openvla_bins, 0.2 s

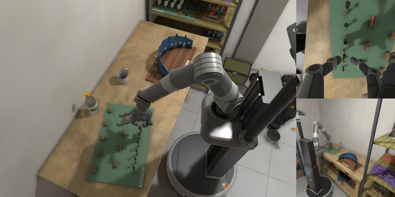R -45 154 1367, -9 54 84, -99 -16 1, 25, tips 0 -25 175, 30 125 157, 0 23 178, -30 124 157. Base. Camera 1338, 0 -55 -83

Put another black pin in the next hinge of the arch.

128 129 129 128 128 128 40 128 129 128 128 128 128 128 126 128 128 128 128 128 128 128
